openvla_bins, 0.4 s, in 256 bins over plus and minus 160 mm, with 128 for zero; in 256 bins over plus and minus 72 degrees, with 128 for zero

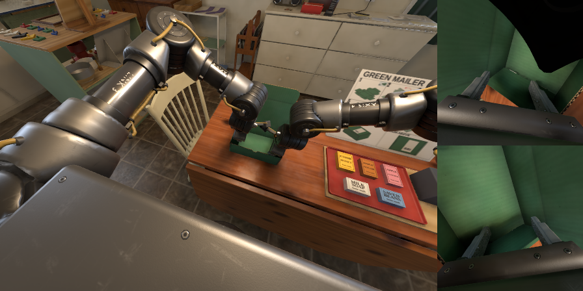R 252 -9 660, 11 8 99, 38 -92 3, 83. L 108 -69 666, 15 7 99, -26 97 -3, 81. Base. Head 20 55. Camera 1318, 0 -58 -81

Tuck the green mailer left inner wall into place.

128 128 128 128 128 128 199 109 125 133 126 126 116 188 128 128 128 128 128
